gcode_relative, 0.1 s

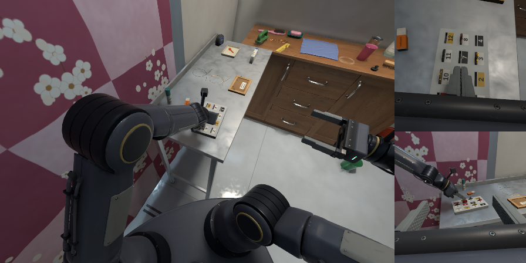R 210 -434 243, 79 60 -7, 60 -80 -1, 110. L 494 -226 64, 54 -45 -71, -64 -77 0, 0. Camera 40 -25 616, 56 -18 -81, -31 -95 0

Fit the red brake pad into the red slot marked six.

T2 G91 G1 X-0.1 Y0.2 Z-1.0 A0.0 B0.0 C0.0 S0.0
